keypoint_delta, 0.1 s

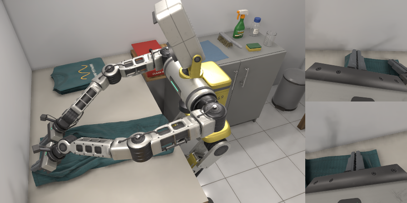R -534 930 710, -73 64 -26, -33 0 94, 3. L -492 871 544, -79 60 -10, -13 0 99, 2. Base. Camera 1748, -1 68 73, 100 1 0

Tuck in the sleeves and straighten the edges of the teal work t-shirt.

R497503496502500496499500504 L500500500 B500500500
